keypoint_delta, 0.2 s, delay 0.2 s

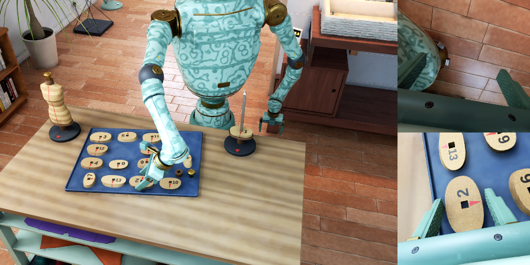R -208 997 906, -63 77 6, 10 0 100, 64. L 421 1400 1655, 0 100 0, 98 0 -21, 110. Base. Camera 1862, 0 65 76, 100 0 0

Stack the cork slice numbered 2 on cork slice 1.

R500502500502501515499501483 L500500500 B500500500
